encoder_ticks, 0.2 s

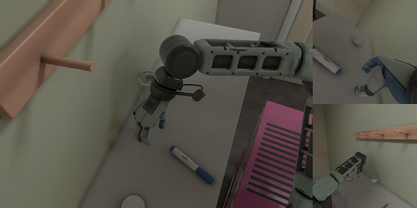R joints -10 -45 -64 98 -19 72 -38, 260 -534 41, 1 -1 -100, 94 -33 1, 46, tips 13 10 105, 20 68 105, 5 69 105, -9 34 56, -18 33 50. Camera 560 -339 648, -51 -30 -80, -44 89 -5
1931,1533,1316,3159,1834,2864,1618,46,13,10,105,20,68,105,5,69,105,-9,34,56,-18,33,50

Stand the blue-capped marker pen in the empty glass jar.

1934,1533,1318,3162,1835,2863,1618,39,13,15,105,20,63,105,5,64,105,-9,34,56,-18,33,51
